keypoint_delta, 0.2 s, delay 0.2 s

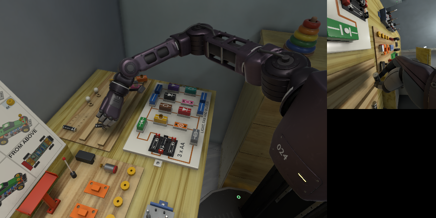R -188 508 446, -58 81 -6, 10 0 -99, 3, tips 13 27 104, 13 48 106, 5 37 54, -8 33 49, -18 33 44. Base. Camera 568, 1 70 72, 100 -2 0

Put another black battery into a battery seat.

R599496483507501446519501458t501513496i502488495m500501498r500501499l500501499
